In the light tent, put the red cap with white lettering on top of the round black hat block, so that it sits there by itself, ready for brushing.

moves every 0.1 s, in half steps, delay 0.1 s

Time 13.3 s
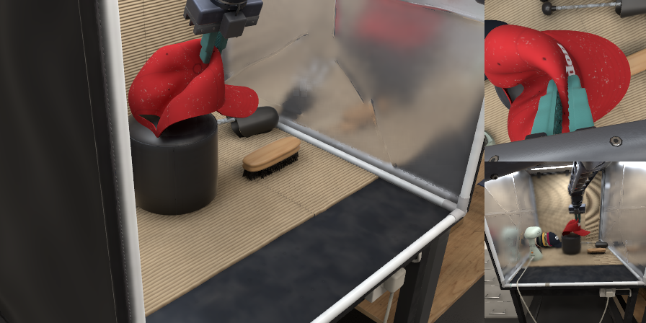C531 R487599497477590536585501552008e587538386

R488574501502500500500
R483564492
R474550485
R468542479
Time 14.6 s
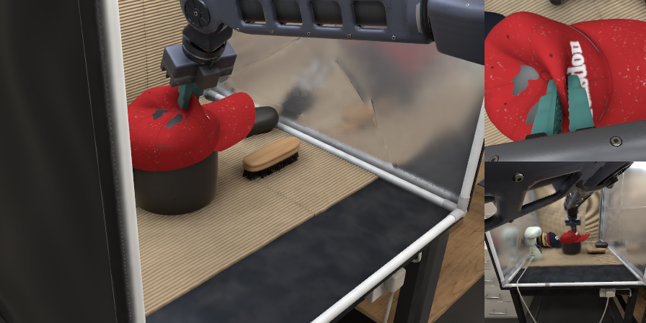C531 R478619495477590537586500552008e583549390

R502490496500500500540
R502490496500500500540
R502490496500500500521
R504488496500500500508
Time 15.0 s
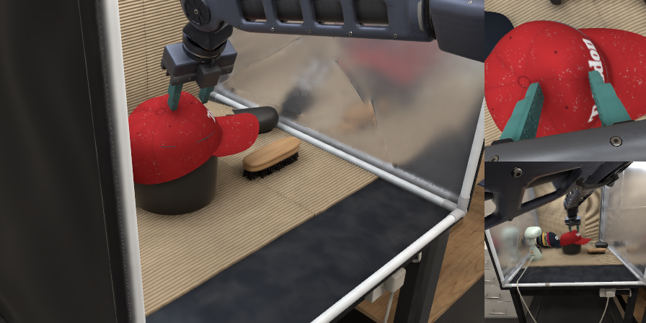C531 R478618495477590537586500552057e584548390

R507476491
R510462485500500500511
R517438470
R525424453500500500504
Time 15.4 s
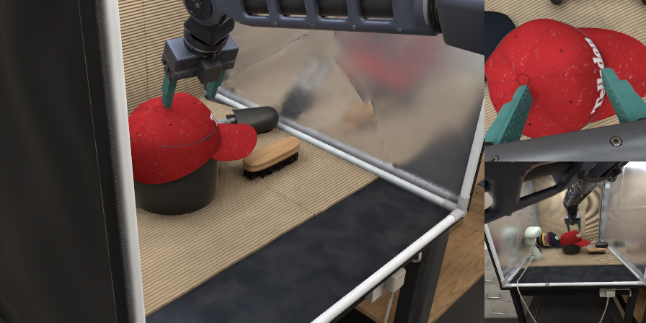C531 R479615493478590537586500552076e585546389

R538426426
R548440400
R554464384
R555480374
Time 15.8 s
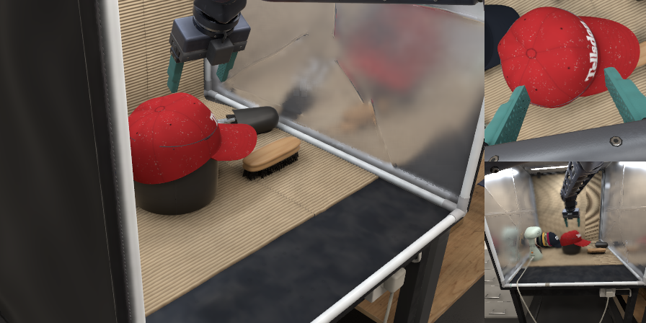C531 R485602481478590538586500552080e599531381

R557492369
R557496369
R553498378e569428434
R547498390
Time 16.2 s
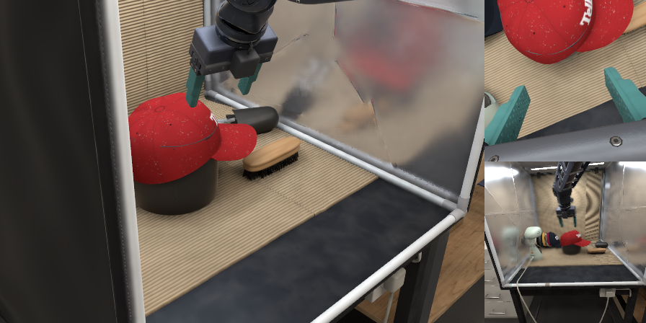C531 R494600460477590538586500552080e612518371

R537498414
R528498437
R516500464
R508500483
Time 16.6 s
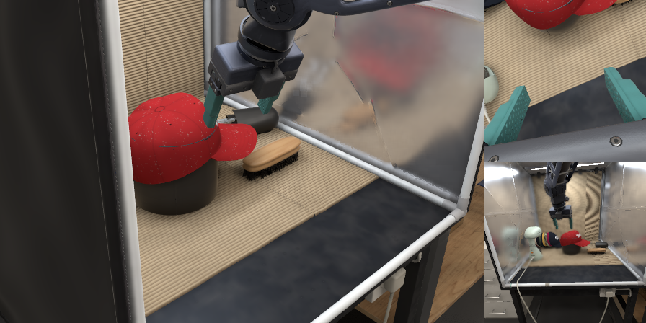C531 R500600446477590538586500552080e618512365

hold
R500500498
hold
hold
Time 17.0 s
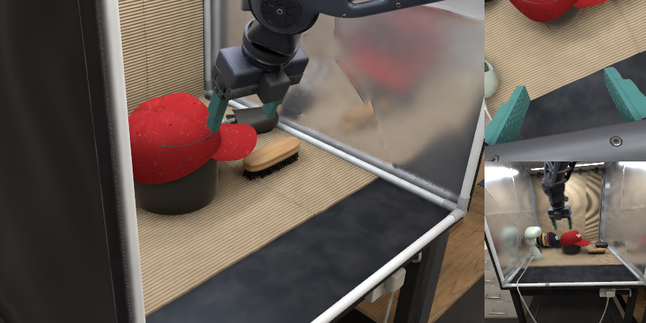C531 R501600444477590538586500552080e619511363

hold
hold
hold
hold
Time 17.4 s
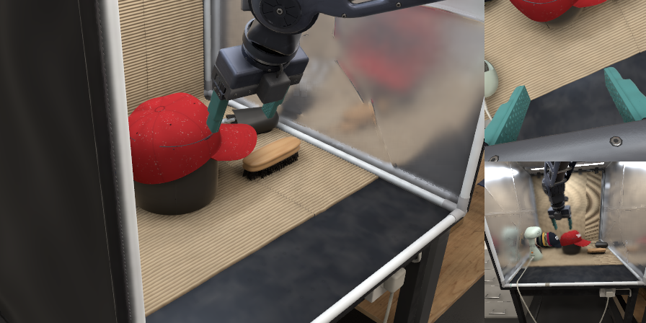C531 R501600444478590537586500552080e619511363

hold
hold
hold
hold
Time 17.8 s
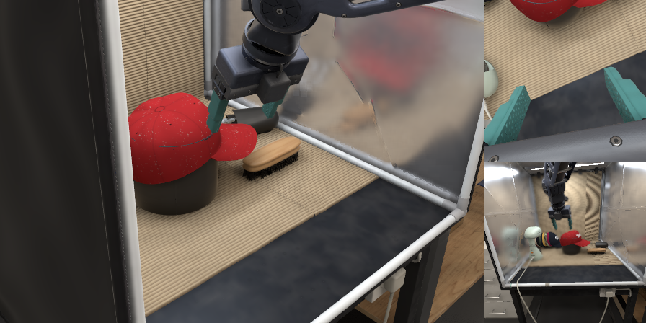C531 R501600444478590537586500552080e619511363

done
